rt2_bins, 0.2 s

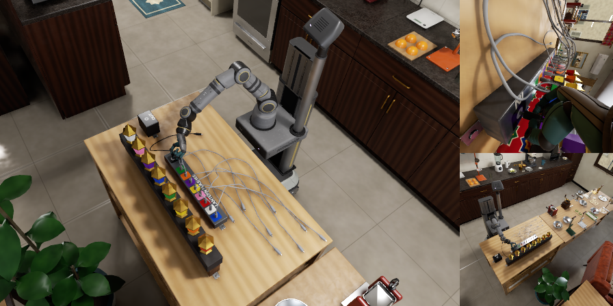R 638 21 64, 80 -6 -60, 9 100 2, 3, tips 14 26 90, 16 46 93, 6 38 53. Base. Camera 1045 959 1444, -38 -47 -80, -82 57 5

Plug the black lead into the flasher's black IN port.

0 128 128 128 128 128 128 255 128 130 127 128 126 126 128 128 127 128 128 128
